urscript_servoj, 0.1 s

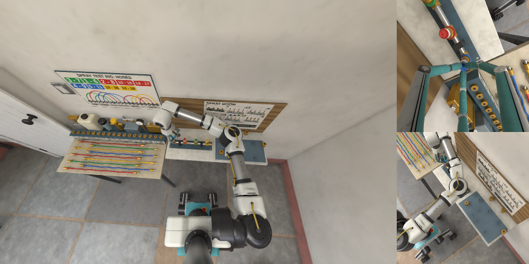R joints 94 -2 -80 71 -102 97 135, 545 185 114, 13 -1 -99, -45 89 -7, 9, tips 0 -9 200, 10 6 200, -10 6 200. Torso joints 282. Base. Camera 125 -1 981, 47 1 -88, 1 -100 0
servoj([1.6432, -0.0297, -1.3981, 1.2472, -1.7748, 1.6984, 2.3542])
rq_move(242)
set_thumb([0.000, -0.009, 0.200])
set_index([0.010, 0.006, 0.200])
set_middle([-0.010, 0.006, 0.200])
set_torso([0.282])
set_base([0.000, 0.000, 0.0000])

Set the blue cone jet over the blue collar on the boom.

servoj([1.6411, -0.0273, -1.3990, 1.2486, -1.7764, 1.6962, 2.3533])
rq_move(255)
set_thumb([0.000, -0.004, 0.198])
set_index([0.004, 0.003, 0.197])
set_middle([-0.005, 0.001, 0.197])
set_base([0.000, 0.000, 0.0002])
